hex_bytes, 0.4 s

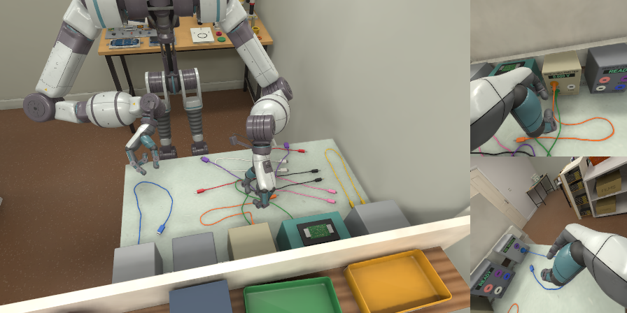R -289 813 628, 49 47 -74, -87 19 -45, 15, tips 21 33 153, 23 83 155, 9 54 92. L 89 814 505, -28 95 -12, -53 -4 85, 14, tips 24 -34 133, 26 -83 135, 9 -55 92. Base. Camera 943, 3 76 65, 100 -4 0

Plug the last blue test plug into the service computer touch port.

800800800800800800DE88008008008008008008008008009BF8A588370F774B44E0F800800800800800800800800800800800800
